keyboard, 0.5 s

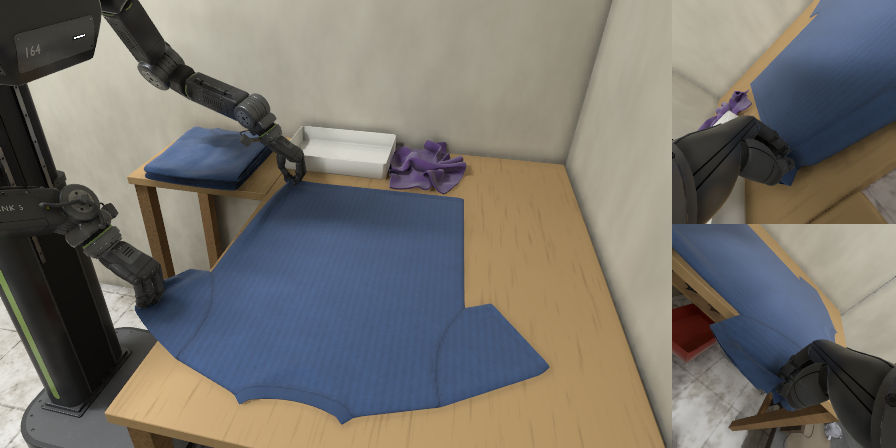R -341 590 679, -1 100 -1, 98 0 -22, 0, tips 11 40 101, 18 48 105, 3 48 105, -10 42 102, -24 44 92. L -116 591 1136, 0 100 0, -98 0 22, 0, tips 14 -39 102, 18 -50 105, 4 -48 104, -10 -43 102, -23 -45 92. Base. Camera 612, 0 54 84, 100 0 0

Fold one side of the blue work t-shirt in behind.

R> a34 w11 e1 L> a29 r1 w8 e1 thumb 0 -1 0 middle 0 1 0
